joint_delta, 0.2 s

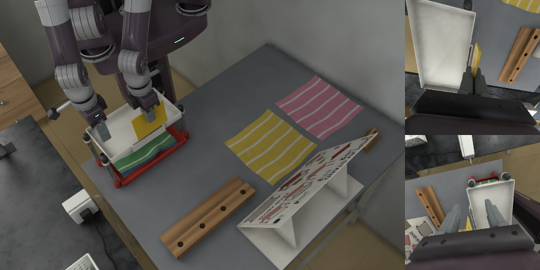R joints 25 -4 45 109 1 30 -122, 317 -314 304, 1 1 -100, -99 -12 -1, 57. L joints -51 39 10 91 0 39 -30, 335 -162 278, 0 0 -100, 99 14 0, 8. Torso joints 845. Base. Camera 1063 -355 1122, -54 27 -80, 54 84 -8

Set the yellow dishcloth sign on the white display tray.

R494499500501497500508500 L503497501504502497495501 B489478500
